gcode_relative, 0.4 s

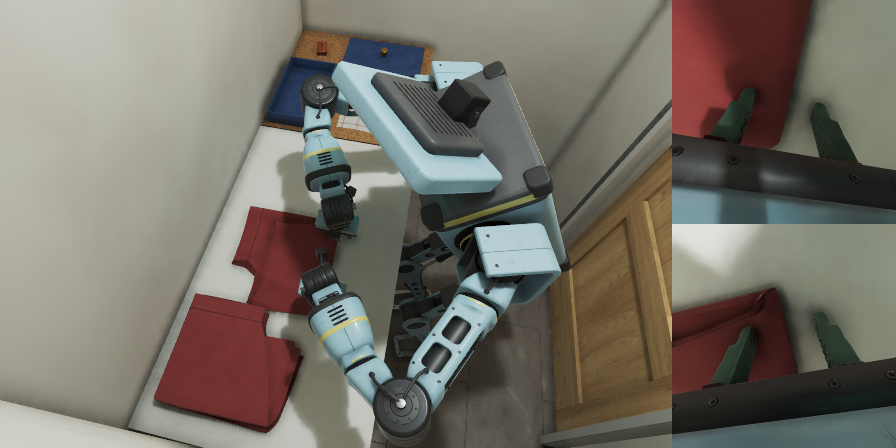R 372 -19 21, -3 -27 -96, -97 26 -4, 60. L 422 174 21, -3 -24 -97, -96 26 -4, 59. Base. Camera 422 590 1059, -4 -52 -85, -100 7 0

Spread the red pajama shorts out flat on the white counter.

T1 G91 G1 X0.0 Y0.0 Z0.0 A0.0 B0.0 C0.0 S59.9
T2 G91 G1 X0.0 Y0.0 Z0.0 A0.0 B0.0 C0.0 S58.8
M100 (base) -8.5 1.5 0.4
